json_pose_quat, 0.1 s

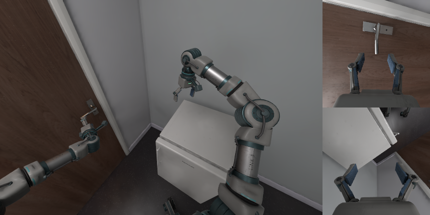R 522 -347 1205, 0 0 -100, 0 100 0, 96. L 735 219 1039, 96 21 -17, -14 -16 -98, 62. Base. Camera 133 -35 1579, 67 -30 -68, -41 -91 0
{"right": {"position": [0.522, -0.347, 1.205], "rotation": [0.001, 0.000, -1.000, -0.001], "gripper": 0.096}, "left": {"position": [0.735, 0.219, 1.039], "rotation": [0.474, -0.626, 0.440, -0.436], "gripper": 0.062}, "base": [0.000, 0.000, 0.000]}

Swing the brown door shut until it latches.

{"right": {"rotation": [0.001, 0.000, -1.000, 0.000]}, "left": {"position": [0.701, 0.210, 1.044], "rotation": [0.475, -0.627, 0.439, -0.435]}}
